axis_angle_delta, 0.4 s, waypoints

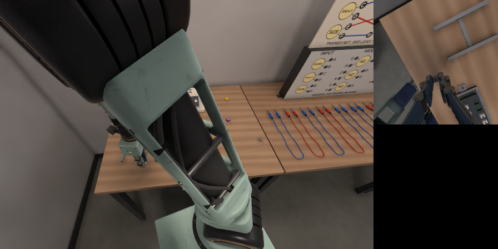R 336 171 77, 0 2 -100, 91 -41 -1, 15. Base. Camera -8 109 665, 61 -22 -77, -34 -94 0

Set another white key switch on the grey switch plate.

position: 2.1 -11.8 -0.2; rotation: -0.08 -0.01 1.00 7.3; gripper: 0.8
base: 0.0 0.0 0.0
